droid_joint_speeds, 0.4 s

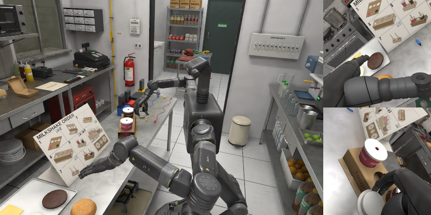R joints 75 97 -73 122 99 -53 -12, 361 -367 997, 0 0 -100, 82 57 0, 47, tips 16 14 125, 24 74 126, 6 78 126, -10 43 56, -22 41 51. L joints 75 84 -60 113 84 -67 16, 436 376 1052, 0 0 -100, -97 26 0, 96, tips 115 7 57, 26 -141 100, 5 -153 102, -17 -145 98, -38 -123 84. Torso joints 304. Base. Camera 221 1055 1709, 0 -91 -42, -100 -1 4

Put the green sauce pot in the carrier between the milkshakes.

[0.02, -0.73, 0.12, -0.59, -0.01, -0.26, -0.23, 0.66, 0.000, 0.000, 0.000, 0.000, 0.000, 0.000, 0.000, 0.000, 0.000, 0.000, 0.000, 0.000, 0.000, 0.000, 0.000, 0.00, 0.00, 0.00, 0.00, 0.00, 0.00, 0.00, 0.00, 0.000, 0.000, 0.000, 0.000, 0.000, 0.000, 0.000, 0.000, 0.000, 0.000, 0.000, 0.000, 0.000, 0.000, 0.000, 0.000, 0.000, 0.000, 0.000]
